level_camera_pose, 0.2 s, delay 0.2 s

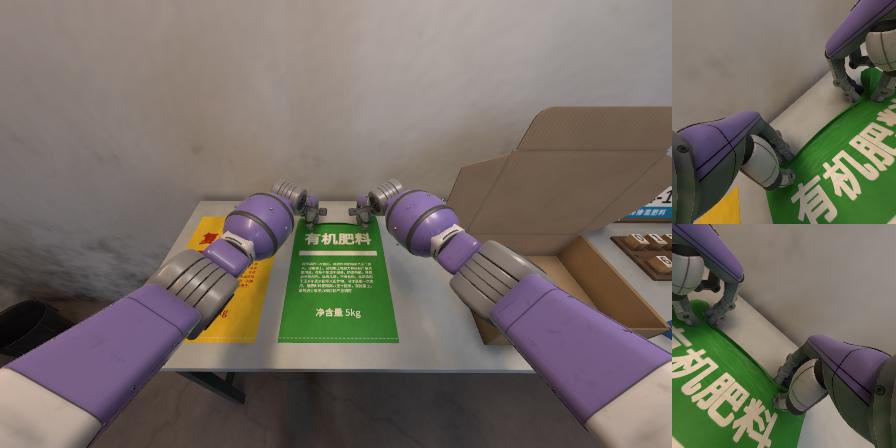R 86 550 536, 0 100 2, -17 -2 99, 13, tips 15 31 124, 24 56 125, 6 61 125, -10 40 66. L -76 550 538, 1 100 2, -18 2 -98, 13, tips 15 -31 124, 24 -56 126, 6 -61 125, -10 -40 66. Base. Head 0 46. Camera 1385, 0 72 70, 100 0 0
R522637384500600502483498599013t500500500i500500500m500500500r500500500 L481637385501600502482502402013t500500500i500500500m500500500r500500500 B500500500 E500500

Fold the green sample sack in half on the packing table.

R522638383499600503483497598000t500506500i499491499m500492500 L480638383501600503482503402000t500493500i500509499m500506500r500499500
